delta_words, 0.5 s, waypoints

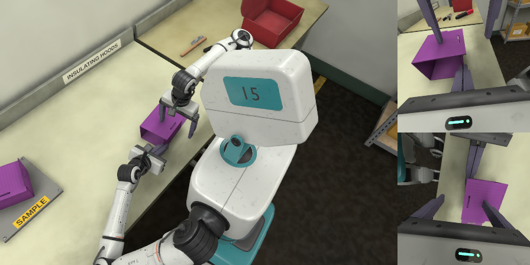R 13 984 707, -5 100 2, -87 -5 48, 119. L -27 1058 664, 42 50 76, 88 0 -48, 1. Base. Camera 1077, 8 82 57, 99 -10 0

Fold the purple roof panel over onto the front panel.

R right 3 down 6 near 2 tipaway 0 open 1 L left 1 down 3 tipaway 0 close 1 B500500500
